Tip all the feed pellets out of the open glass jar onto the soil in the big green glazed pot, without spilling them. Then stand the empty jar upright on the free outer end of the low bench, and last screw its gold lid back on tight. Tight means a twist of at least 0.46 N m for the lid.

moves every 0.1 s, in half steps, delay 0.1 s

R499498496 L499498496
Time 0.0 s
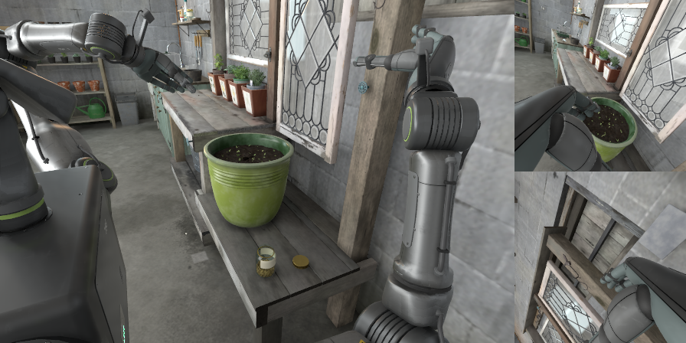C525 R565503401465486593588463528114t518487647i525624648m505625649r485625645l467623622e550601314 L451532467574564521527500404114t518513647i525376648m505376649r485375645l467377622e337510451

L505504496495502498500
L518512495489502494500
L533524496479506489500
L547534495469506486500
L557542491461508483500
L560546490457506482500
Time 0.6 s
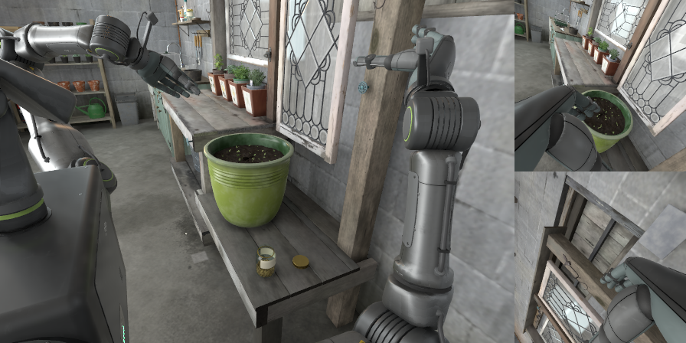C525 R565503401465487593589463528114t518487647i525624648m505625649r485625645l467623622e550601314 L455535466577562513524490404114t518513647i525376648m505376649r485375645l467377622e340512456

L559548486454506481500
L557548487452504482500
L554546485453504484500
L552546484451502485500
L549544483452500486500
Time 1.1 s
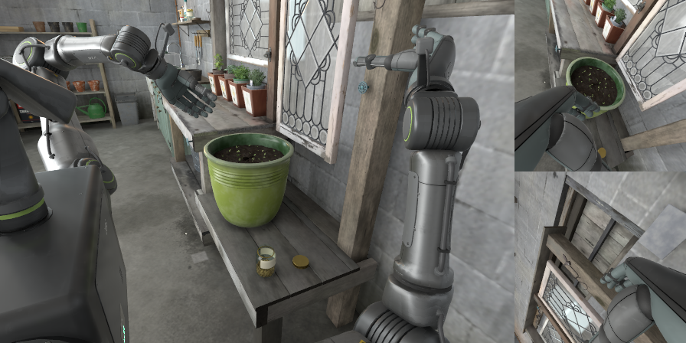C525 R565503401465487593589463528114t518487647i525624648m505625649r485625645l467623622e550601314 L468544463585553492518458411114t518513647i525376648m505375649r485375645l467377622e348518469

L547542482450500487500
L545540483450498487500
L542540482450498487500
L538540483451496489500
L537538484451496491500e546580564
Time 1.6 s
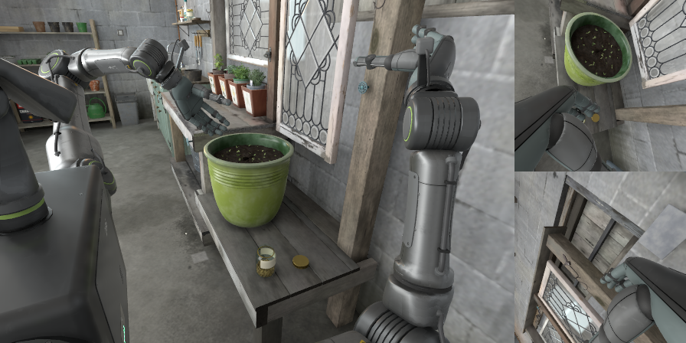C525 R565503401465487593589463528114t518487647i525624648m505625649r485625645l467623622e550601314 L478552460589539476513429431114t518513647i525376648m505375649r485375645l467377622e356527480

L535536484450494492500e538568549
L534536483450494493500e520536524
L532536483450494493500e507508506
L528532485451494495500e503500501
L525532486451492495500e510524515
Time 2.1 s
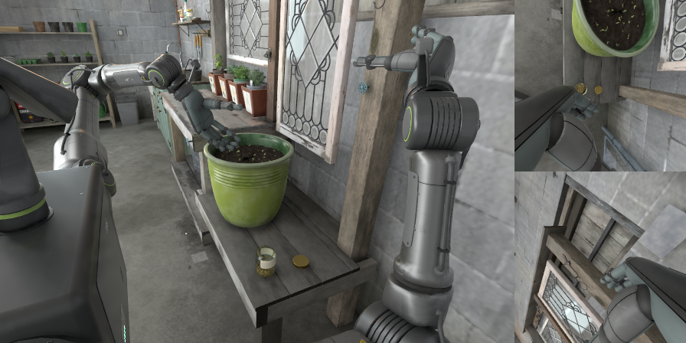C525 R565503402465487593589463528114t518487647i525624648m505625649r485625645l467623622e550601314 L486560456592523469509409460114t518513647i525376648m505375649r485375645l467377622e362537488

L524532489449492496500e522554530
L522532489450492498500e528580540
L522530489450492498500
L519530488451490500500
L519530488451490500500
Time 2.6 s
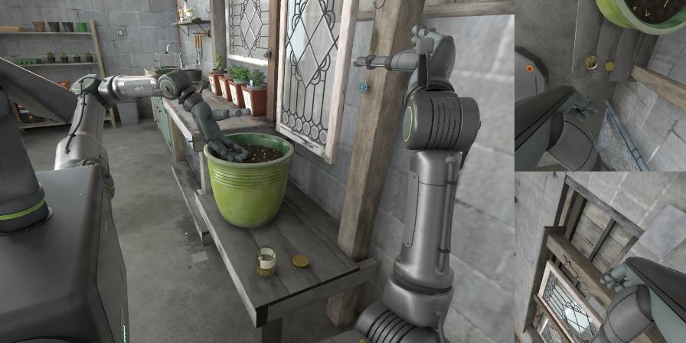C525 R565503401465487593589463528114t518487647i525624648m505625649r485625645l467623622e550601314 L492566454594510468508401494114t518513647i525376648m505375649r485375645l467377622e365546492

L519530488451490500500
L520528490451490502500
L518528491451490502500
L516528492449490502500
L516528492449490502500
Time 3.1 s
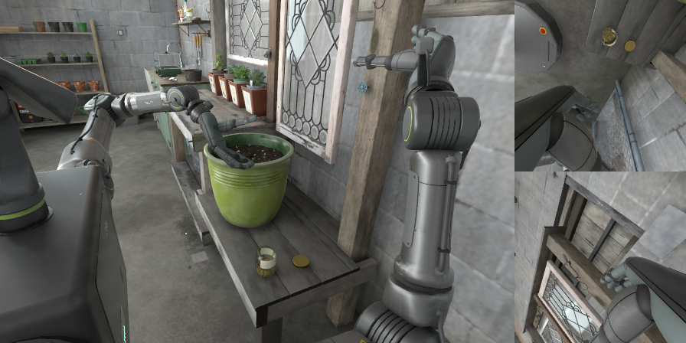C525 R565503401465487593589463528114t518487647i525624648m505625649r485625645l467623622e550601314 L497571453596500473507405529114t518513647i525376648m505375649r485375645l467377622e370561498

L514526492450490504500
L514526492450490504500
L515526494450490504500
L513528495451490506500
L513526495451490506500
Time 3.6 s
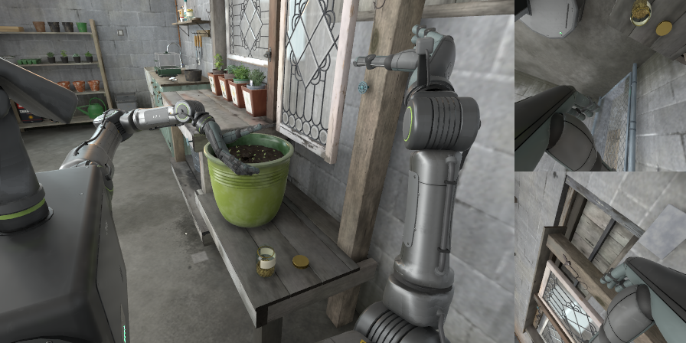C525 R565503401465487593589463528114t518487647i525624648m505625649r485625645l467623622e550601314 L501577452598494482506421560114t518513647i525376648m505375649r485375645l467377622e372575500

L513526495451490506500
L511526496451490506500
L512526498451490506500
L510528498451490506500
L510528498451490506500
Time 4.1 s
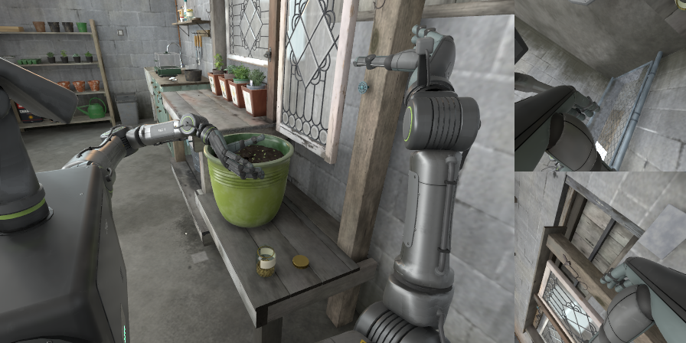C525 R565503401465487593589463528114t518487647i525624648m505625649r485625645l467623622e550601314 L504583452599493491504446584114t518513647i525376648m505375649r485375645l467377622e374590500

L510528498452490508500
L509528501452490508500
L509528501452490508500
L507530502452492508500
L507530502452492508500
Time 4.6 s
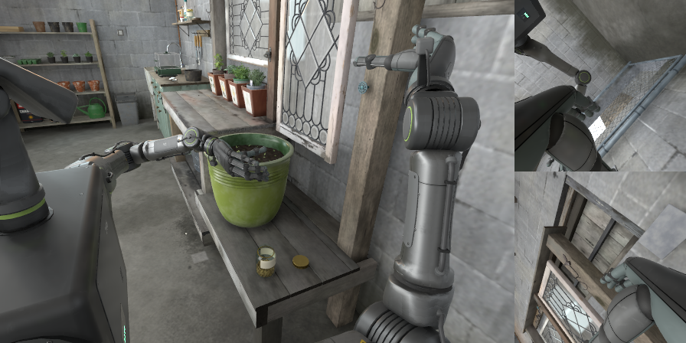C525 R565503401465487593588463528114t518487647i525624648m505625649r485625645l467623622e550601314 L506589453600497500499478597114t518513647i525376648m505375649r485375645l467377622e375605497

L505530502452492508500
L506530504449490507500
L504530505449490507500
L504530505449490507500
L504532505452492508500
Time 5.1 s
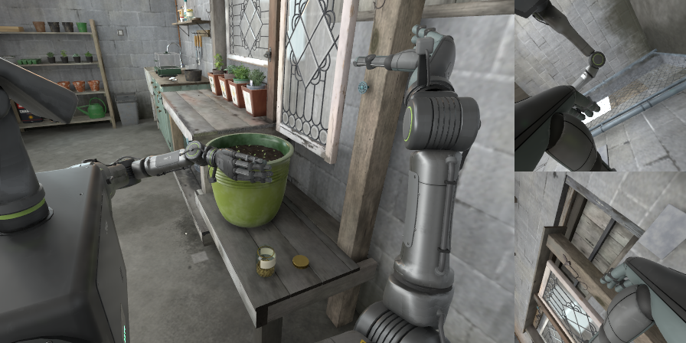C525 R565503401465487593588463528114t518487647i525624648m505625649r485625645l467623622e550601314 L508596454600503506493512599114t518513647i525376648m505375649r485375645l467377622e375619493

L504534505452492508500
L503534507452492508500
L501534508451492506500
L499534509451492506500
L499536509451492506500
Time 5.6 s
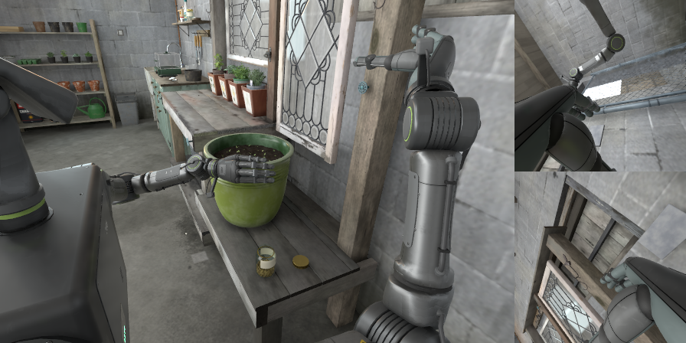C525 R565503401465487593588463528114t518487647i525624648m505625649r485625645l467623622e550601314 L509603456599511510486544589114t518513647i525376648m505375649r485375645l467377622e374632486

L498536507451492506500
L499538509449492507500
L497538508451492506500
L497540510451492506500
L497532508461492504500
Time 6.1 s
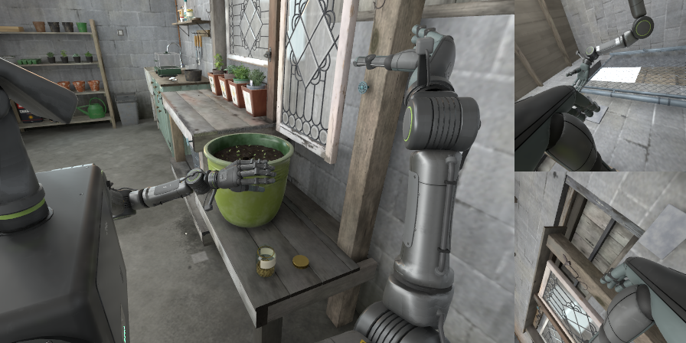C525 R565503401465487593588463528114t518487647i525624648m505625649r485625645l467623622e550601314 L509611458598519510480571567114t518513647i525376648m505375649r485375645l467377622e372644477

L498520505475496503500
hold
hold
hold
hold
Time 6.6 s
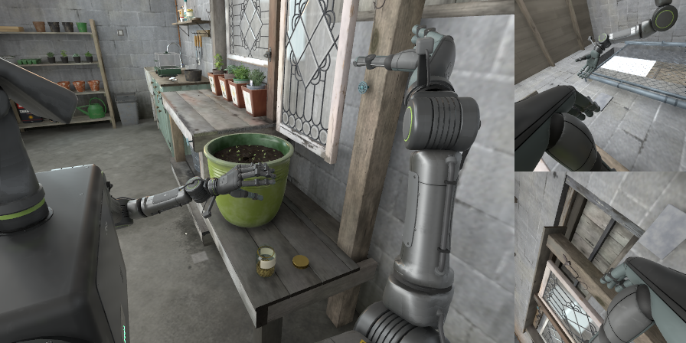C525 R565503401465487593589463528114t518487647i525624648m505625649r485625645l467623622e550601314 L508616459597523509476581553114t518513647i525376648m505375649r485375645l467377622e371650472

hold
hold
L497496497
L496494495
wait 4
L499498498
L500500500496498500500
L498506501489498500500
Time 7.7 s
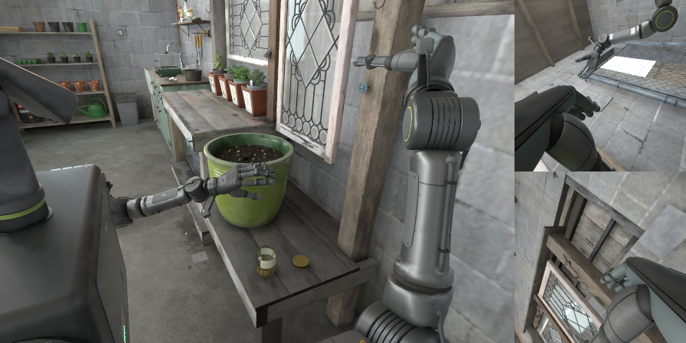C525 R565503401465487593589463528114t518487647i525624648m505625649r485625645l467623622e550601314 L508615459597523509476581553114t518513647i525376648m505375649r485375645l467377622e370649472

L497514503479496502500
L496524506471496503500
L495532508462494502500
L491540510454492503500
L489548511446490504500
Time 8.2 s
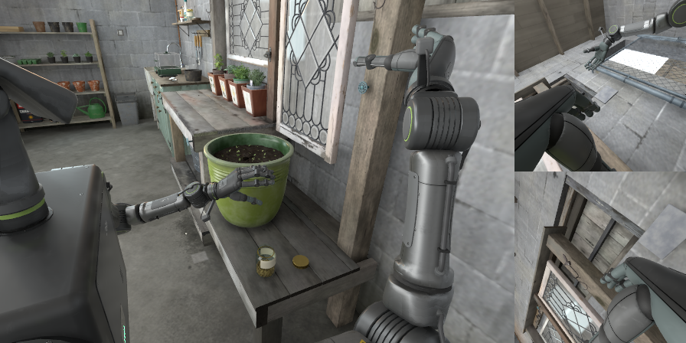C525 R565503401465487593588463528114t518487647i525624648m505625649r485625645l467623622e550601314 L508620460597525507474589538114t518513647i525376648m505375649r485375645l467377622e370654468

L486556514439488502500
L484566515432486503500
L480574516427486500500
L478582515423484500500
L473588515418482499500
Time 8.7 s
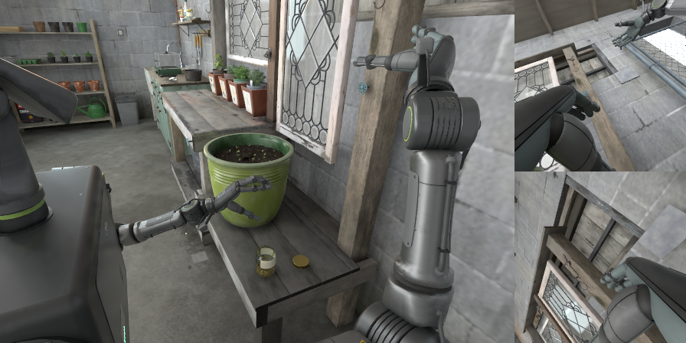C525 R565503401465487593588463528114t518487647i525624648m505625649r485625645l467623622e550601314 L505632463596529503472596493114t518513647i525376648m505375649r485375645l467377622e366665453

L469596514416480498500
L464600512416478498500
L461604509415478496500
L457606506417476496500
L455608500419476495500
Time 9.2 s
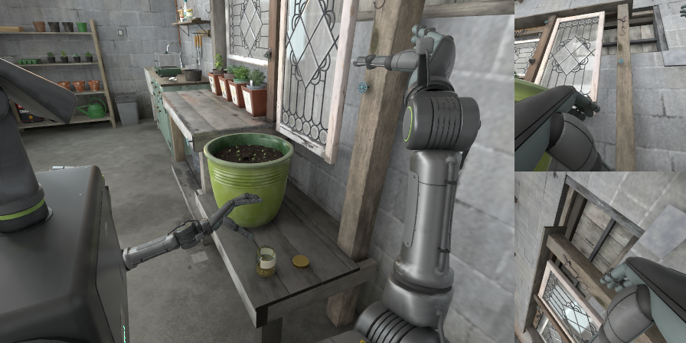C525 R565503401465487593588463528114t518487647i525624648m505625649r485625645l467623622e550601314 L499651465596528499478575438114t518513647i525376648m505375649r485375645l467377622e363675430

L454606496422474494500
L454600492429474493500
L454596488433474494500
L456588485440474493500
L459580484446476493500
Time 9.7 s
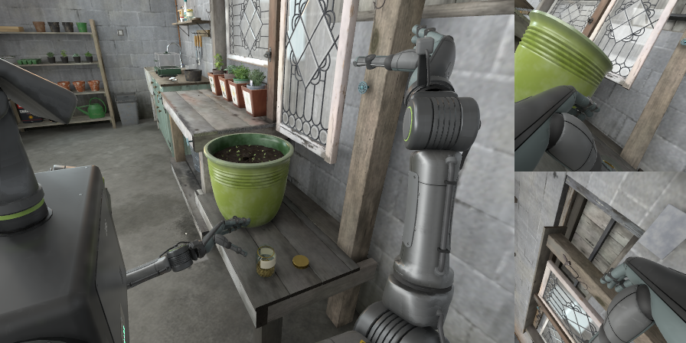C525 R565503401465487593588463528114t518487647i525624648m505625649r485625645l467623622e550601314 L490672465597523503495534406114t518513647i525376648m505375649r485375645l467377622e360680407

L464570484453478495500
L468558484460482496500
L475546484469486497500
L480532488478490498500
L488520492486494497500
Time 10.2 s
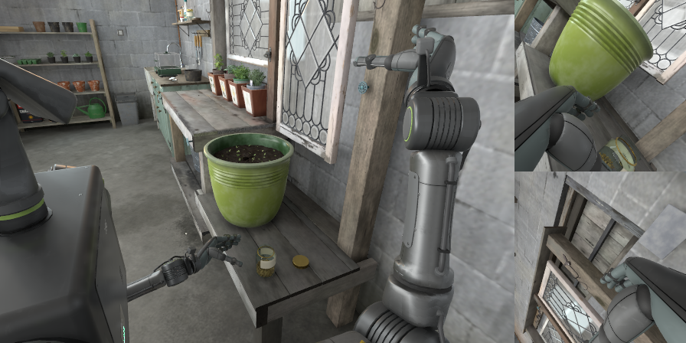C525 R565503401465487593588463528114t518487647i525624648m505625649r485625645l467623622e550601314 L484685462597521510509505401114t518513647i525376648m505375649r485375645l467377622e359680391

hold
hold
hold
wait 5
L520510503t500498501i500502501m500502500r500502500l500501501
L543524505t500495501i500505501m500505500r500505500l500503502
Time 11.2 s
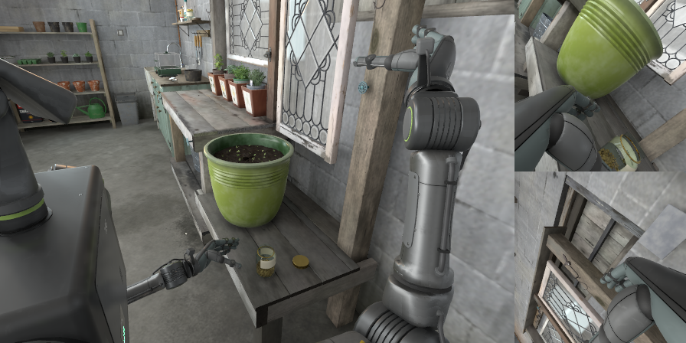C525 R565503401465487593589463528114t518487647i525624648m505625649r485625645l467623622e550601314 L483687461597521511511500401114t518513647i525376648m505376649r485375645l467377622e359680388

L572538509i500505501m500505500r500505500
L587542509501498502500m500501500r500504500l500503501
L594538511t500493501i500502500m500501500l500502501
L593532509t500499500i500500499m500502500
L586524507t500498500i500501500m500501500r500501500
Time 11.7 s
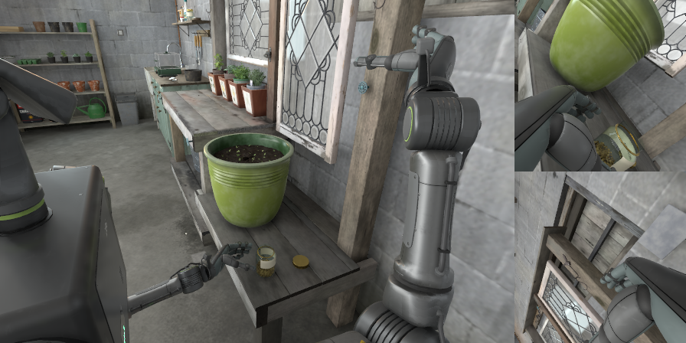C525 R565503401465487593589463528114t518487647i525624648m505625649r485625645l467623622e550601314 L497694464597521511512500401105t518504649i525383650m505380649r485381645l467384626e372684391

L576518507t500502500m500502500
L562512506t500501500m500501500
L551510504
L533504502
Li500499500
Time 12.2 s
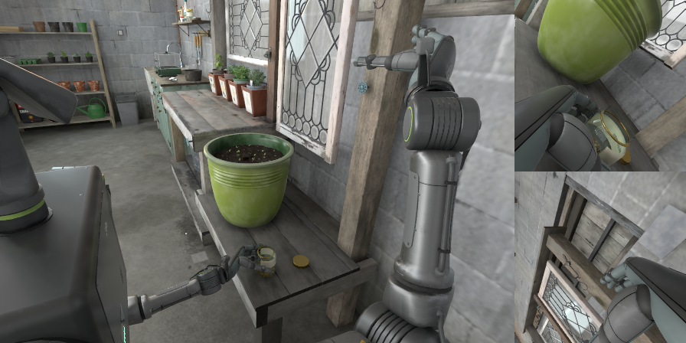C525 R565503401465487593589463528114t518487647i525624648m505625649r485625645l467623622e550601314 L511698465597521512512500401105t518506648i525383650m505382649r485382645l467384626e386686394

hold
hold
hold
Lt500498500i500502500m500504500r500504500l500504502
Lt500496500i500504500m500505500r500505500l500505502
Lm500505500r500505500
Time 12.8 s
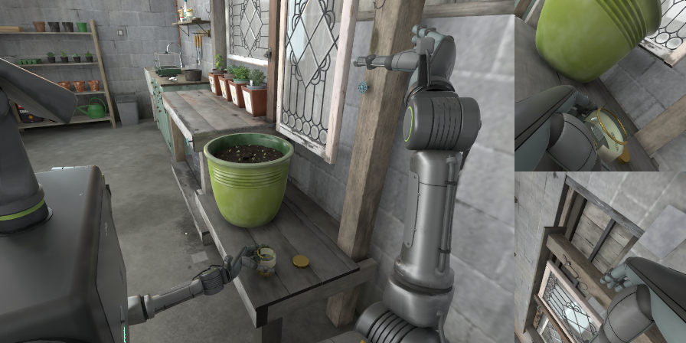C525 R565503401465487593589463528114t518487647i525624648m505625649r485625645l467623622e550601314 L513698465597521512512500401103t518505648i525384650m505384649r485384645l467386627e388686395

Lt500497499i500503499m500505500r500505500l500503501
Lt500497499i500503499m500505500r500505500l500503501
Lt500496500i500504500m500505500r500505500l500506502
Lt500494500i500506500m500505500r500505500l500508502
Lt500494500i500506500m500505500r500505500l500508501
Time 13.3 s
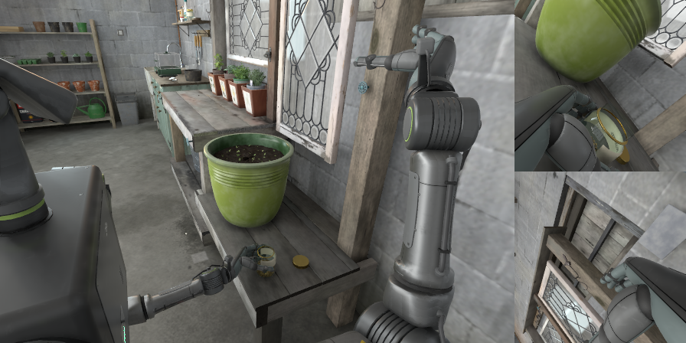C525 R565503401465487593589463528114t518487647i525624648m505625649r485625645l467623622e550601314 L513698465597521512512500401089t518498648i525390649m505392649r485392645l467393630e388686395

Lt500495500i500505500m500505500r500505500
Lt500495500i500506500m500505500r500505500l500504500
Lt500495500i500506500m500505500r500505500l500504500
Lt500495500i500505500m500505500r500501500l500504500
Lt499500500i500506500m500505500r500499500l500499500
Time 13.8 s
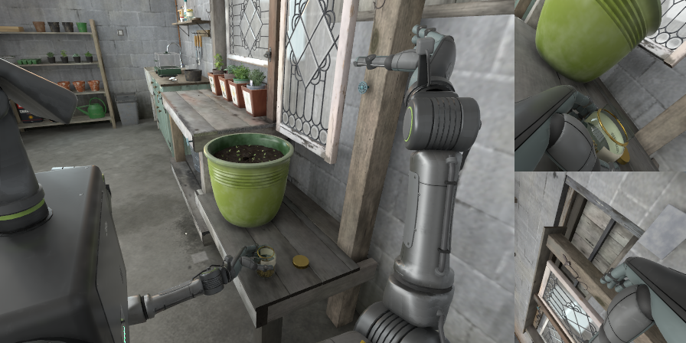C525 R565503401465487593589463528114t518487647i525624648m505625649r485625645l467623622e550601314 L513698465597521512512500401073t518491648i525400649m505400649r485399645l467402630e388686395

Li500505500m499500500
Li500505500m500499500
Lt501487500m500503500r500501500
Lt501475498i500510499m500507499r500503500
Lt502466495i500515498m500509498r500504500l500501500
Li500516498m500509498r500504500
Lt502467495i500518498m500511498r500504500
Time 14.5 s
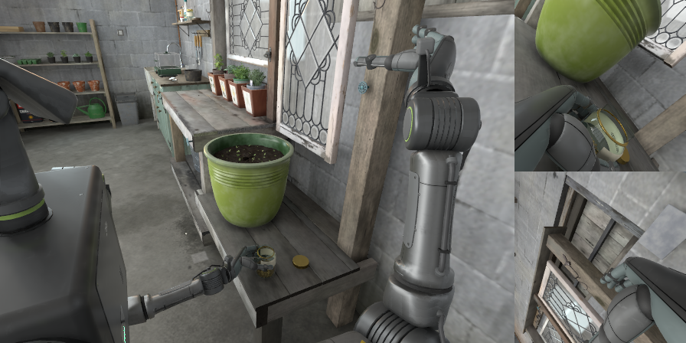C525 R565503401465487593589463528114t518487647i525624648m505625649r485625645l467623622e550601314 L513698465597521512512500401068t518488648i525404649m505402649r485399645l467401630e388686395

Ll500501500
Lr500504500
Li499517498
hold
L499494498
L499474498
L500448500
L501416502503502501500
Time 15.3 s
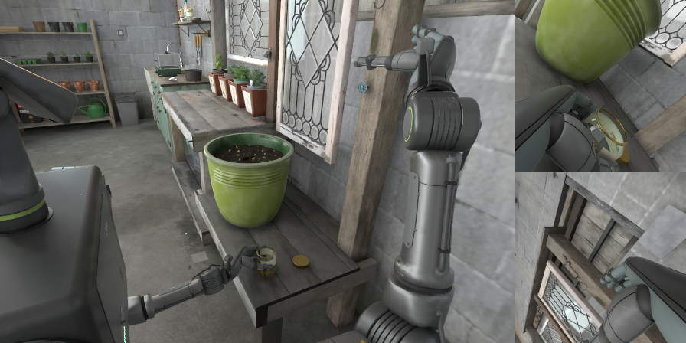C525 R565503401465487593589463528114t518487647i525624648m505625649r485625645l467623622e550601314 L513697465597522512512500401067t518488648i524404649m504402649r485400645l467402630e388686395

L502394506504502505500
L509376513511504513500
L516362520519506521500
L523352526523508527500
L523348527527508530500
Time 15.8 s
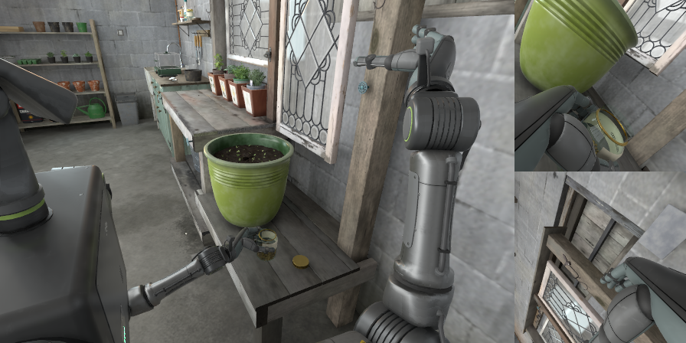C525 R565503401465487593589463528114t518487647i525624648m505625649r485625645l467623622e550601314 L514675468595528512510507401067t518488648i524404649m504402649r485400645l467402630e390686400

L524346529527508532500t500467495r501504500l500501500
L524348529527508532500
L524348529527508532500
L524348529529508532500
L525346531530508533500
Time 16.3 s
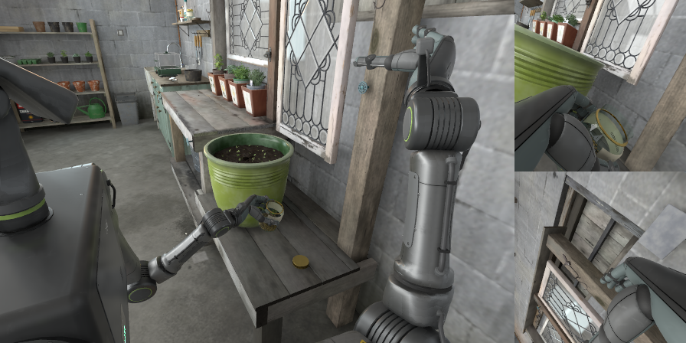C525 R565503401465487593589463528114t518487647i525624648m505625649r485625645l467623622e550601314 L519647474588546513501526403067t518488648i524404649m504402649r485400645l467403630e403683423

L525346531530508533500
L524346534528508534500
L520350540527508532500
L511354551527506530500
L503360563526506529500
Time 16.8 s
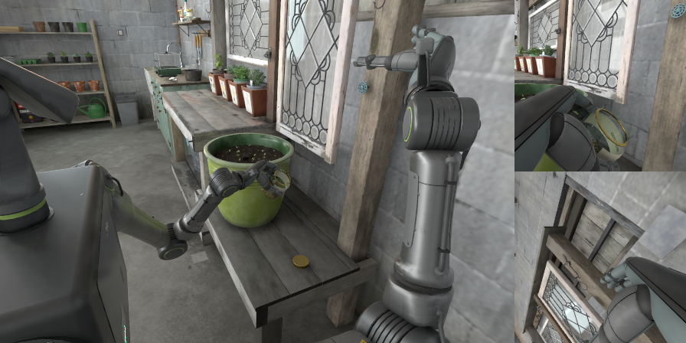C525 R565503401465487593589463528114t518487647i525624648m505625649r485625645l467623622e550601314 L523618482576562519487543411067t518488648i524404649m504402649r485400645l467403630e423666453

L489374582523504526500
L477390597519502523500
L462416611515500518500
L451440622511498511500
L439464626506496504500
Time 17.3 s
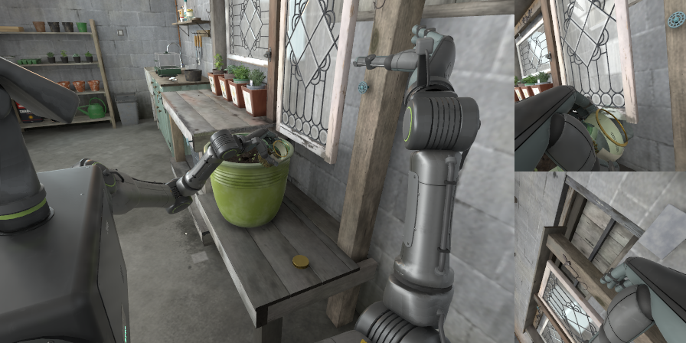C525 R565503401465487593589463528114t518487647i525624648m505625649r485625645l467623622e550600314 L520597500566571527478552417067t518488648i524404649m504402649r485400645l467403630e424637483

L434484628502494499500
L429502628499494496500
L428512629497494493500
L426518629497494493500
L423520628496494491500
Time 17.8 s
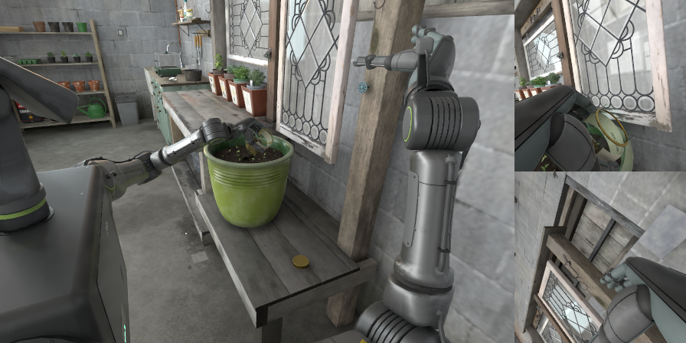C525 R565503401465487593588463528114t518487647i525624648m505625649r485625645l467623622e550601314 L507596526565570529481552417067t518488648i524404649m504402649r485400645l467403630e394614497

L423520628497494493500
L425520628495492493500
L425520628495492493500
L425520628495492493500
L427520622497492493500
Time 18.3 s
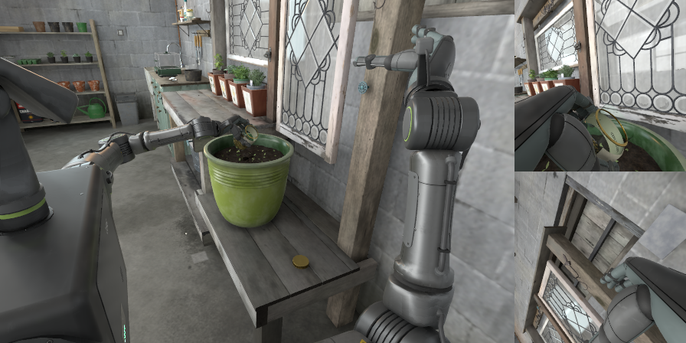C525 R565503401465487593588463528114t518487647i525624648m505625649r485625645l467623622e550601314 L493600552567568529487550414067t518488648i524404649m504402649r485400645l467403630e371595498

L430518613497494493500
L442516593498494494500
L455510571499496496500
L471506541
hold
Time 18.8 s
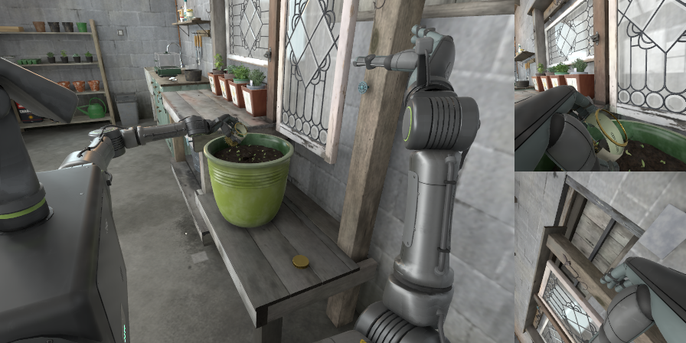C525 R565503401465487593588463528114t518487647i525624648m505625649r485625645l467623622e551601313 L482603573569566530491548413067t518488648i524404649m504402649r485400645l467403630e364588497

hold
L496496500500498500500
hold
hold
hold
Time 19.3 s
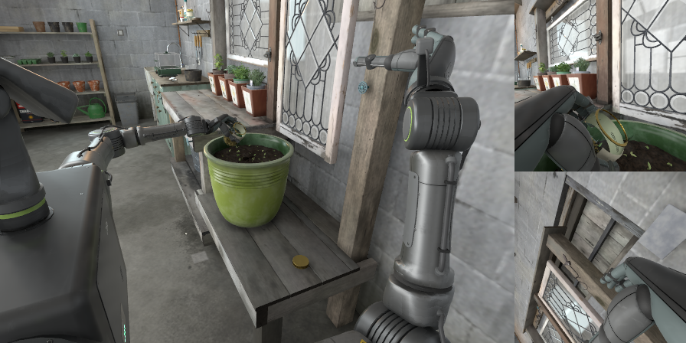C525 R565503401465487593589463528114t518487647i525624648m505625649r485625645l467623622e551601313 L480604574569566530492548413067t518488648i524404649m504402649r485400645l467403630e364588497

hold
hold
L497494493
hold
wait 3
L497492497505502507500
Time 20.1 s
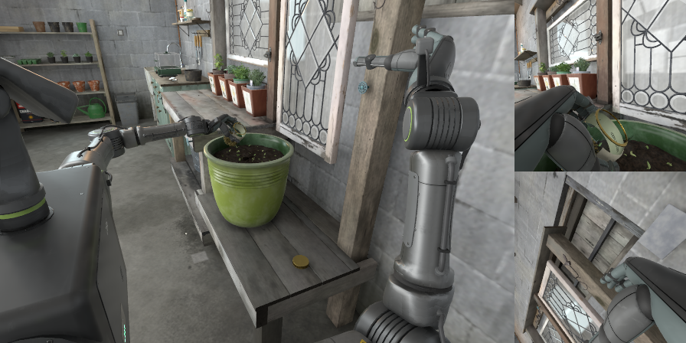C525 R565503401465487593589463528114t518487647i525624648m505625649r485625645l467623622e550601313 L480604574569566530492548413067t518488648i524404649m504402649r485400645l467403630e364588497

L495492498510502515500
L494490500518504525500
L494492502523506532500t502467495m501510499r500504499l499501500
L494492502525508537500
L495492504527508541500
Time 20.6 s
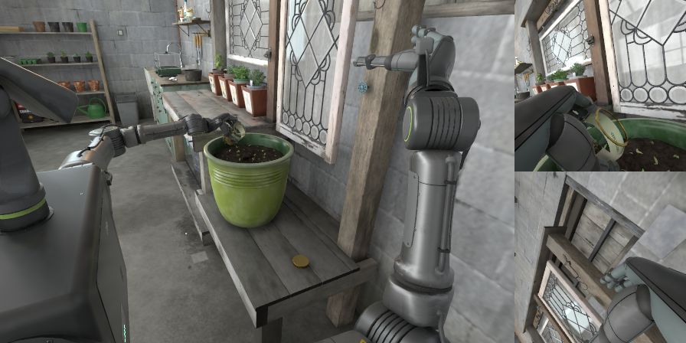C525 R565503401465487593589463528114t518487647i525624648m505625649r485625645l467623622e550601313 L480604575561571535484554418067t518488648i524404649m504402649r485400645l466403630e364588497

L494492502529508542500t500467494r500504500l501502500
L496492501529508542500
L496492501529508542500
L498492501527506543500
L499494498528506545500
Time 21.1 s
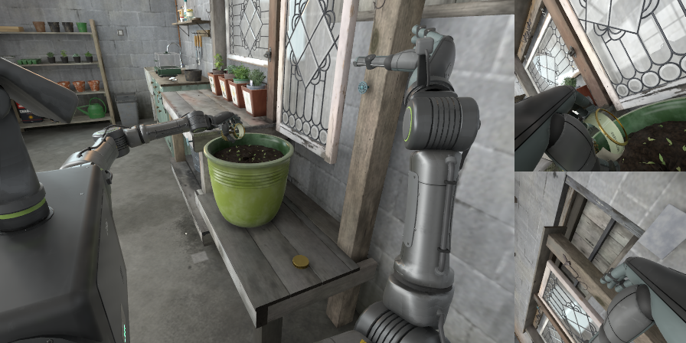C525 R565503401465487593589463528114t518487647i525624648m505625649r485625645l467623622e551601313 L478604577541578546462561430067t519488648i524404649m505402649r485401645l467404630e367589498

L500494496528504545500
L502496495528502545500
L502496495527502543500
L504496494527502543500
L503496492526500546500
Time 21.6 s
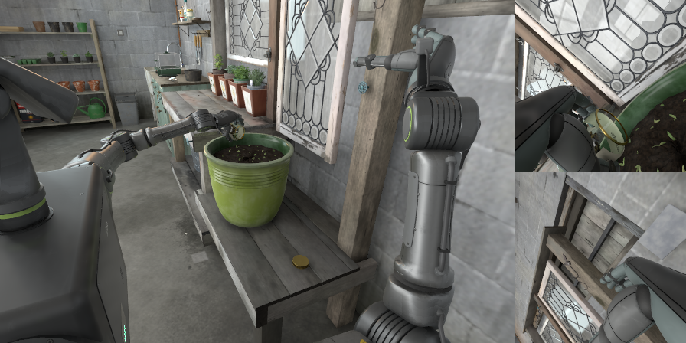C525 R565503401465487593589463528114t518487647i525624648m505625649r485625645l467623622e551601313 L478604577518578560443558442067t519488648i524404649m505402649r485401645l467404630e373594499

L503494492526500546500t501465494i500518498m500512498
L505492492526498546500
L507486491527496543500
L508480488527492543500
L509474486527490543500
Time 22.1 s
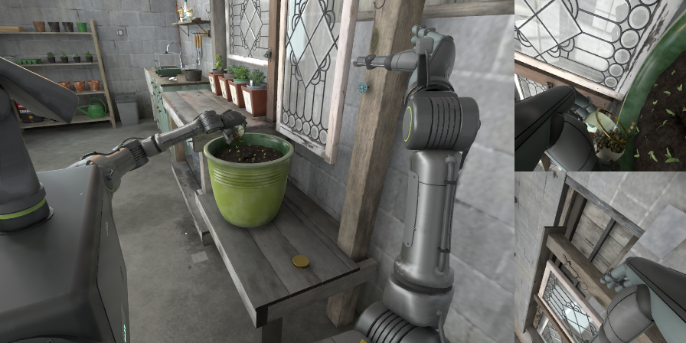C525 R565503401465487593589463528114t518487647i525624648m505625649r485625645l467623622e551601313 L478603577495567574427547451067t521489648i525404649m504403649r485401645l467405630e382602499

L511472485525488544500
L513468484525486544500
L513466484525486544500
L513466484525486544500
L511466485525486544500
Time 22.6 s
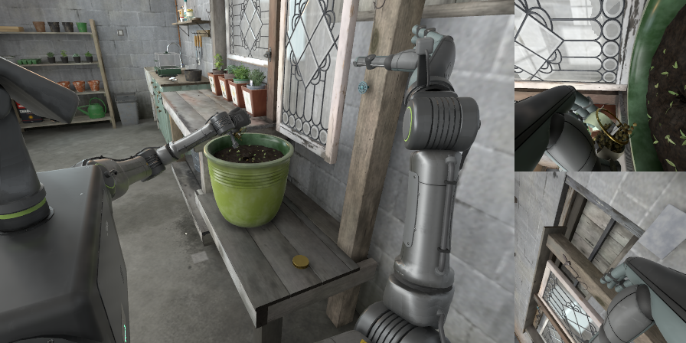C525 R565503401465487593589463528114t518487647i525624648m505625649r485625645l467623622e550601314 L479597575471548583419533452067t521488648i525404649m504403649r485401645l467405630e397611498

L511468485527484543500
L511468485527484543500
L511468485527484543500
L511468485525486542500
L509470486524486540500
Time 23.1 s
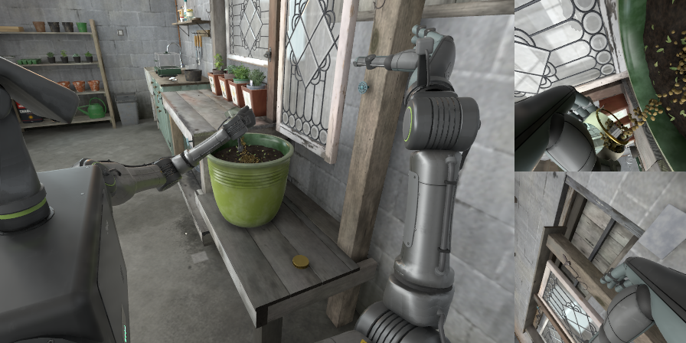C525 R565503401465487593589463528114t518487647i525624648m505625649r485625645l467623622e550601314 L481590573451521585416517448067t521488648i525404649m504403649r485401645l467405630e412619494

L508472488523488538500
L506476489519490533500
L505480492516492524500
L502486493510494515500
hold
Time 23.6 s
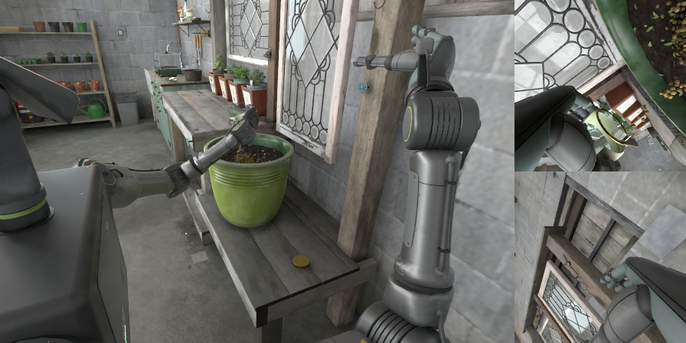C525 R565503401465487593589463528114t518487647i525624648m505625649r485625645l467623622e550601314 L482585572443498582418505443067t521488648i525404649m504403649r485401645l467405630e421624491

hold
hold
hold
hold
hold
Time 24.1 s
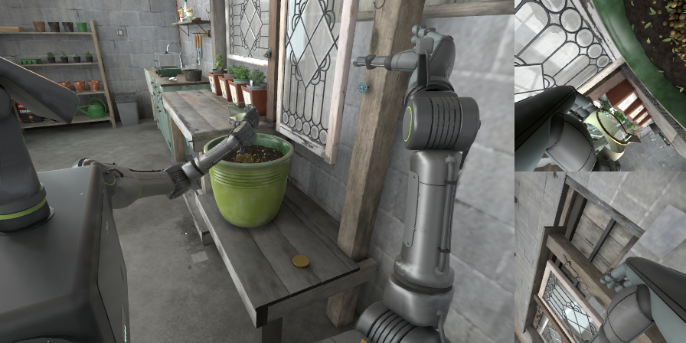C525 R565503401465487593588463528114t518487647i525624648m505625649r485625645l467623622e550600314 L482584571442495581419504442067t521488648i525404649m504403649r485401645l467405630e422625490

hold
L500496496499500498500
L504498483493504494500
L509500467489508487500
L515502445481512479500
L520504430477516473500
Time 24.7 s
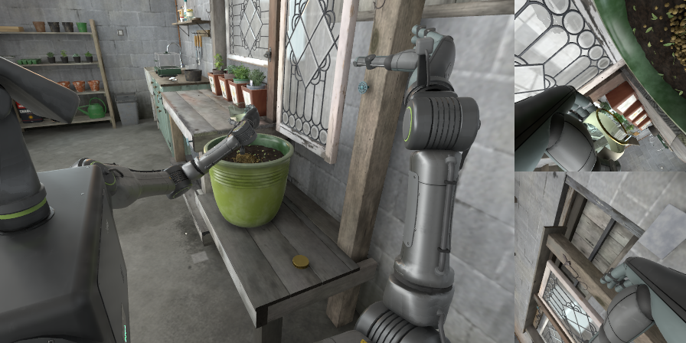C525 R565503401465487593589463528114t518487647i525624648m505625649r485625645l467623622e550601314 L483585570443499582418505443067t521488648i525404649m504403649r485401645l467405630e422625490

L525504420471518470500
L527506415468520467500
L528508412467520465500
L528508412467520465500
L528508412467520465500
